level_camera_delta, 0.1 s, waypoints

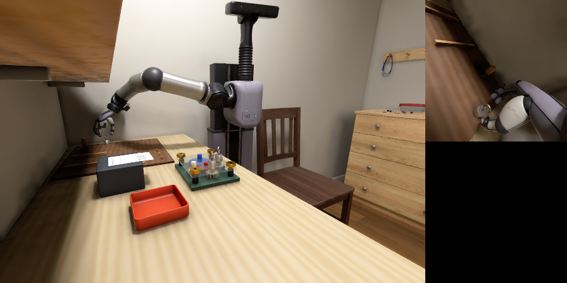R -521 200 933, 0 100 0, -80 0 -60, 36, tips 12 15 104, 20 64 105, 5 64 105, -8 33 55. Base. Camera 1043, 0 25 97, 100 0 0

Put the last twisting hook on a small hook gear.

R502530498500500500494t500505500i499497500m500497499r500500500 B500500500
